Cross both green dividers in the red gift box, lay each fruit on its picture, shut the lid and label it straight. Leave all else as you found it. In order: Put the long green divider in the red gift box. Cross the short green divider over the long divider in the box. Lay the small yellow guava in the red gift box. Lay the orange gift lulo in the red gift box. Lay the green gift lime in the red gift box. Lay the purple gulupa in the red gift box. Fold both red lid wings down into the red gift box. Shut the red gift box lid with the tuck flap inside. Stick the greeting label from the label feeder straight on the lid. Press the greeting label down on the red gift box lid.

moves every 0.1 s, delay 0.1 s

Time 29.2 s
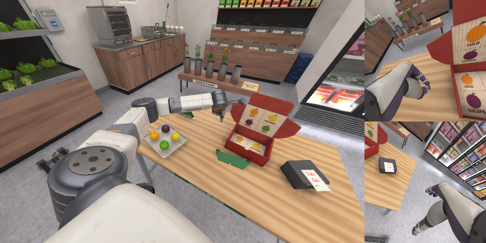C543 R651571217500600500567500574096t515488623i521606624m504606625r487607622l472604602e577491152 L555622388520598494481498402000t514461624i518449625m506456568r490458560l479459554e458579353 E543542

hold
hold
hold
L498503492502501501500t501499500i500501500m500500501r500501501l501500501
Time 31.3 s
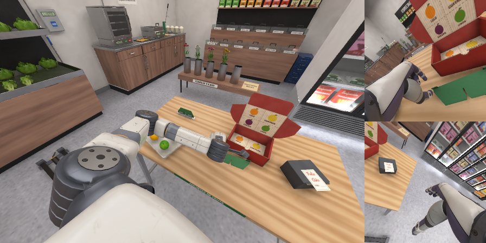C542 R651571218500600500567500574096t515488623i521606624m504606625r487607622l472604602e577491151 L548639353512597523473526407017t515476625i515430626m506456574r490460566l479461559e457592348 E543542

L502517504
L503522505500500501500i500507500
L503520505t500495500i501507500
L502517504t500495500i501507500
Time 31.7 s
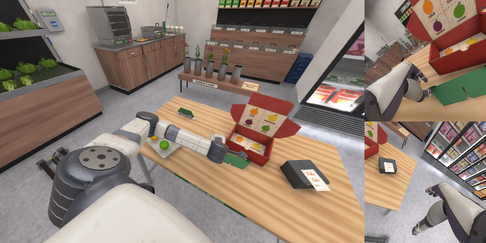C542 R651571217500600500567500574096t515488623i521606624m504606625r487607622l472604602e577491151 L548645354512597523473525407009t515470625i515436626m506456574r490460566l479461559e457594347 E543542

L501512503t500495500i501507500
L501507501t500495499i501507499
L500503500t500495500i501506499
Lt499495500i500505499
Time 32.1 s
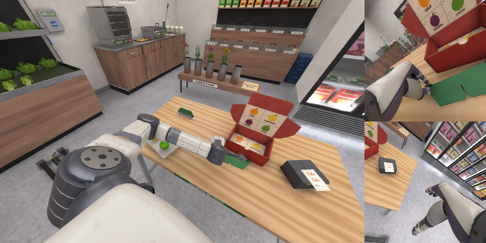C542 R651571217500600500567500574096t515488623i521606624m504606625r487607622l472604602e577491151 L549650355511597523473525407000t516465625i516444626m506456574r490460566l479461559e458596346 E543542

Li500501500
Lt500494500
Lt500495498i501506498m500500499
Lt501491496i502511496m500500497r500499498l500499498
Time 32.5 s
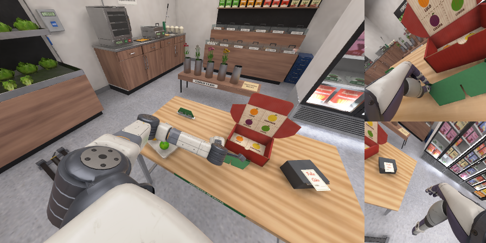C542 R651571218500600500567500574096t515488623i521606624m504606625r487607622l472604602e577491151 L549650355511597523473525407000t515461625i516446626m506456574r490460566l479461559e458596346 E543542

Lt501488495i502516494r500500497l501500497
Lm500500497l501500497
Li502513495m500500497r500500497l501500497
Lm500500497r500500497
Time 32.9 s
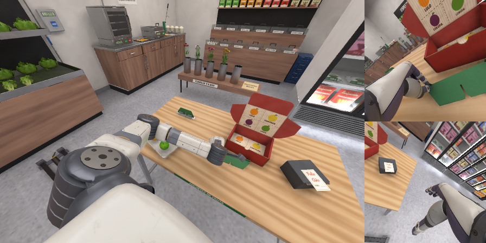C542 R651571217500600500567500574096t515488623i521606624m504606625r487607622l472604602e577491151 L549650355511597523473525407000t515461624i516448625m506456571r490460563l479461557e458596346 E543542

L500496500t502487495m500500497l500500498e501495502
L500488500m500500497r500500497l500500498e501492504
L500480500
L500476500m500500497r500499497l500499498
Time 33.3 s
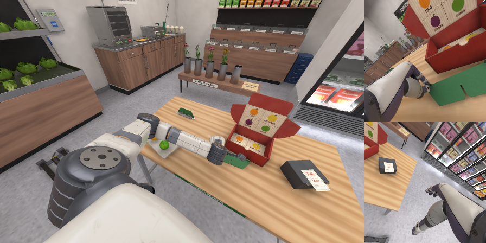C542 R651571217500600500567500574096t515488623i521606624m504606625r487607622l472604602e577491151 L549648355511597523473525407000t515461624i517448625m506456568r490460560l479461554e458595347 E543542

L501476500
L500480500m500500497
L500488500m500499498r499499499l500499499
L500495500
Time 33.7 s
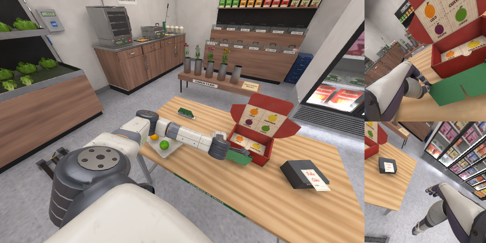C542 R651571218500600500567500574096t515488623i521606624m504606625r487607622l472604602e577491151 L549639355511597523472525407000t515461624i517448625m506456565r490459557l479460552e458591348 E543542

hold
Lm500500499r500498499l500499499
L500500500
hold
Ri499500500m500493500r500499500
Ri497500500m500467494r500480501l501492504
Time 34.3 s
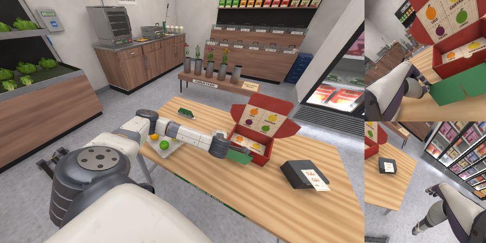C542 R651571217500600500567500574096t515488623i521606624m504606625r487607622l472604602e577491151 L549638355511597523473525407000t515461624i517448625m506455562r490457556l478458551e458591348 E543542

Ri495500500m501444473r501448487l503463506
Ri495500500m502449457r502437457l507439486
Rm501471460r502457447l506445457
Rr502485460l504473453
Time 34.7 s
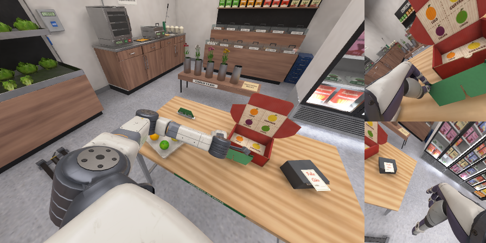C542 R651571217500600500567500574073t515488623i516605624m505547592r489545595l476552601e577491151 L549638355511597523473525407000t515461624i517448625m506455562r490457556l478458551e458591348 E543542

Rm501497491r501499486l501496471
Rm501500494r500500498l500501493
Rr500500497l501501497
Rr500500498l500500498
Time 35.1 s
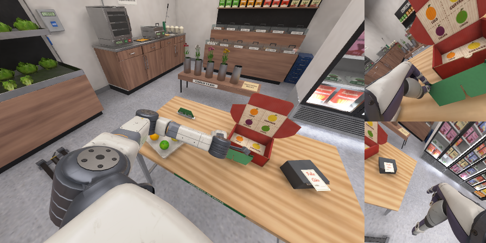C542 R651571217500600500567500574072t515488623i515605624m506543575r490540569l479539562e577491151 L549638355511597523473525407000t515461624i517448625m506455562r490457556l478458551e458591348 E543542

R500501501501500500500r500500498
R500503502503499500500r500500499
R501506504506497499500
R501509506508496498500e507516485
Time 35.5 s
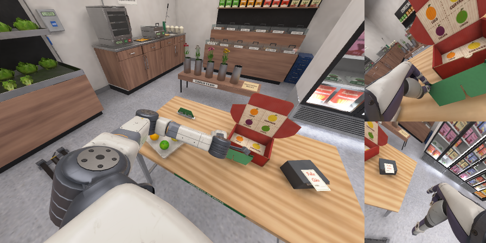C542 R651571218500600502567499574072t515488623i515605624m507544574r490540567l479539560e578492150 L549638355511597523473525407000t515461624i517448625m506455562r490457556l478458551e458591348 E543542

R501512508510496498500e509519484
R501514512512496497500e512525481
R500515517515495496500e515532477
R499517521516494495500e517538477
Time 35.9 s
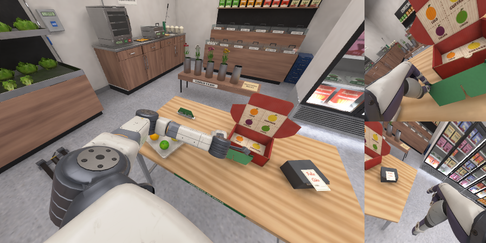C542 R652576223503598518562484577072t515488623i515605624m507544574r490540567l479539560e582500143 L549638355511597523473525407000t515461624i517448625m506455562r490457556l478458551e458591348 E543542

R498517525517494495500e519544479
R497517531518495495500e522549482
R494516537518496494500
R491514542518496493500
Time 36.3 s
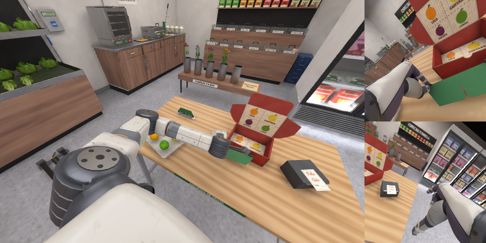C542 R651583235507591542554461575072t515488623i515605624m507544574r490540567l479539560e589517135 L549638355511597523473525407000t515461624i517448625m506455562r490457556l478458551e458591348 E543542

R487512547517496493500
R483510551515496494500e528555506
R480508553513497494500e529554515
R475505555512497494500e529553521
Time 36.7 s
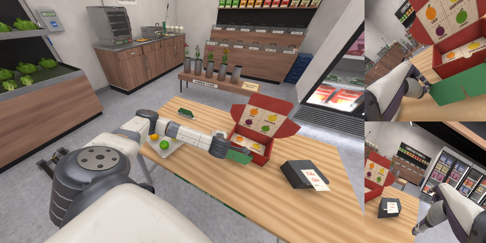C542 R646587252512579560546443567072t515488623i515605624m507544574r490540567l479539560e600539135 L549638355511597523473525407000t515461624i517448625m506455562r490457556l478458551e458591349 E543542

R471502555510496494500
R467499554508496494500e526546532
R463497553506496494500e525539538
R461494549504496494500
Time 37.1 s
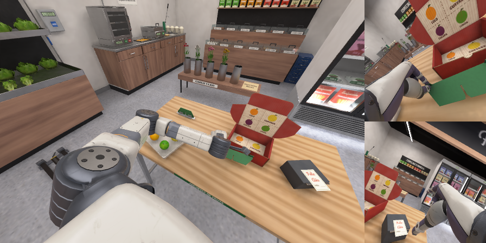C542 R634588275514569571538430560072t515488623i515605624m507544574r490540567l479539560e611560145 L549638355511597523473525407000t515461624i517448625m506455562r490457556l478458551e458591348 E543542

R460494545502495494500
R461495538501495494500
R462494533501494494500
R465494527500495495500e511510533
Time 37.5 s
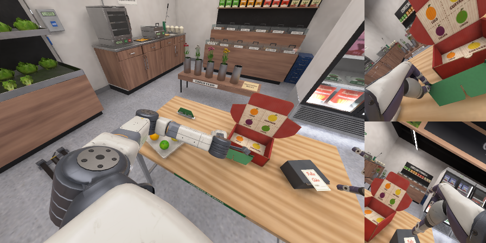C542 R618585293515565575528425560072t515488623i515605624m507544574r490540567l479539560e619571161 L549638355511597523473525407000t515461624i517448625m506455562r490457556l478458551e458591348 E543542

R470495522499496495500
R475495517499496495500
R481497512499497497500
R488498507500498498500
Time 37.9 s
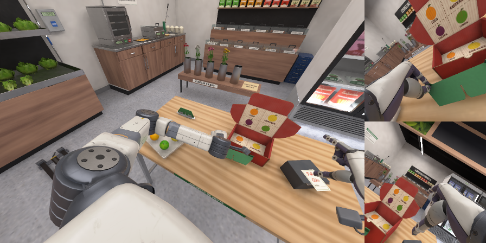C542 R604583303515564575517424562072t515488623i515605624m507544574r490540567l479539560e623575173 L549638355511597523473525407000t515461624i517448625m506455562r490457556l478458551e458591348 E543542

R495499503
hold
hold
R500500500
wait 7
Lt503487496
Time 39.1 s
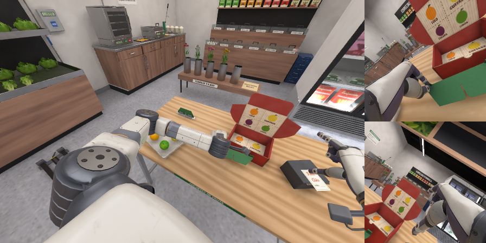C542 R602583305515564575516423562072t515488623i515605624m507544574r490540567l479539560e623576177 L549638355511597523473525407000t515461624i517448625m506455562r490457556l478458551e458591348 E543542

hold
hold
hold
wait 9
R500507500t500505502i500490502 L506495496495501500500
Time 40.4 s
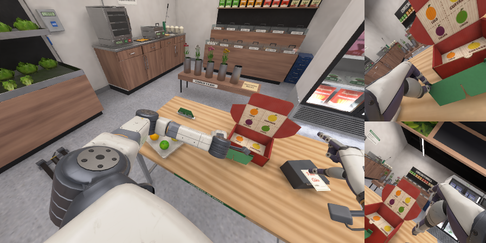C542 R602583305515564575516423562072t515488623i515605624m507544574r490540567l479539560e623576177 L549638355511597523473525407000t516461624i517448625m506455562r490457556l478458551e458591348 E543542

R500514499t500512502i500483502 L514490491489503501500
R500522499t500511501i500484501 L524483486482504502500e519490504
R501525499t500512500i500489500 L532479482476504503500e528488504
R501523500t500509500i500489500 L539476480472503504500e536489502
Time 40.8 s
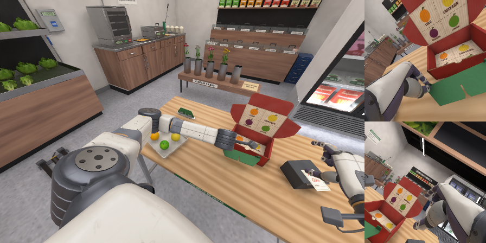C542 R602589305515564575516423562052t515499625i515589626m507544574r490540567l479539560e623579176 L556633350510599505469508405000t516461624i517448625m506455562r490457556l478458551e461589349 E543542

R500517501t500511500i500488500 L542475480470502504500e541491498
R500510501t500511500i500494500 L545475480470502503500
Rt500510500i500495500 L545476481470502502500
Rt500499500 L540481483473502502500
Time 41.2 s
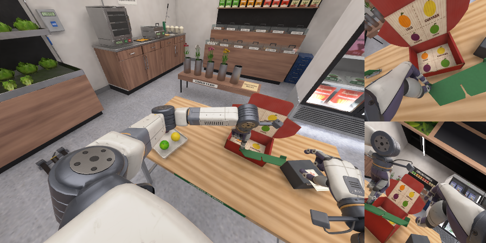C542 R602595305515564575516423562035t515510625i515578626m507544574r490540567l479539560e621583175 L571624342506595469467472410000t516461624i517448625m506455562r490457556l478458551e478585349 E543542

Rt500505499i501489498m500500499r500501498l500500499 L535484485477502501500
Rt500503500i500499500m499500500r500500499l501500500 L526489489483502501500
Rm500500501 L517493493489501501500
Rt499503500m500500501r500500501l500500501 L508496497495500500500
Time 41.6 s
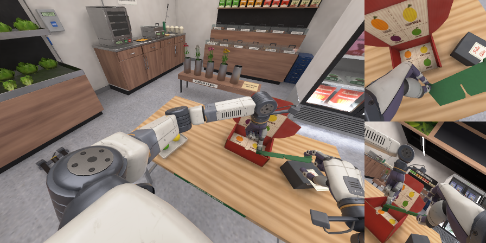C542 R602595305515564575516423562026t515516624i516572625m506544574r490540565l479539559e621583175 L586617335502579438465443426000t516461624i517448625m506455562r490457556l478458551e493583344 E543542

Rt500502500
hold
hold
hold
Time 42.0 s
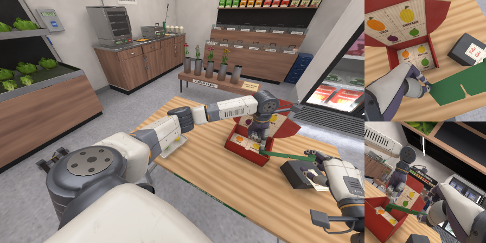C542 R602595305515564575516423562026t515518625i515575626m506544574r490540566l478539560e621583175 L587616334502577436465441428000t516461624i517448625m506455562r490457556l478458551e496583343 E543542

R502506505500499501500t500505500i500494500
R504512511
R504514515501498501500t500505500i500494500
R504514515t500505500i500494500
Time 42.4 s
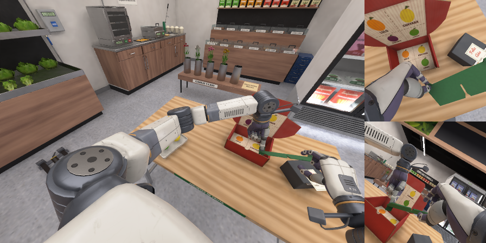C542 R603598308513564576516423562019t515522625i515570626m506544574r490540566l478539560e621585177 L587616334502577436465441427000t516461624i517448625m506455562r490457556l478458551e495583343 E543542

R504513514501499500500t500504500i500494500
R503512513t500505500i500494500
R503509511t500505500i500494500
R502507509t500505500i501494500
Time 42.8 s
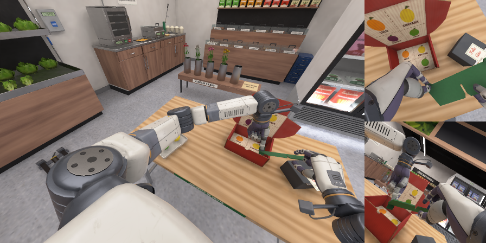C542 R604603313512563576515423562011t515527625i515563626m506544574r490540566l478539560e619590182 L587616334502577436465441427000t516461624i517448625m506455562r490457556l478458551e495583343 E543542

R501504505t500505500i501494500e500501505
Rt500505500i501494500e501499502
Rt499505500i500494500
Rt499505500i500494500
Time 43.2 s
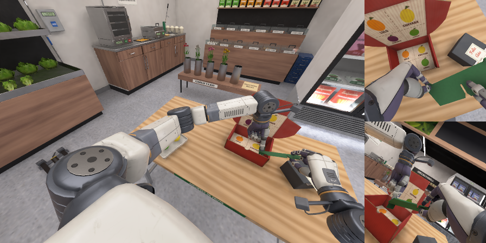C542 R605605315512563576515423561001t516533625i516556626m506544574r490540566l478539560e619592184 L587616334502577436465441427000t516461624i517448625m506455562r490457556l478458551e495583343 E543542

Rt499505500i500495499
Rt500506500
Rt501503499i501497499
Rt501508497i501493498m500500498r500500498l501500499
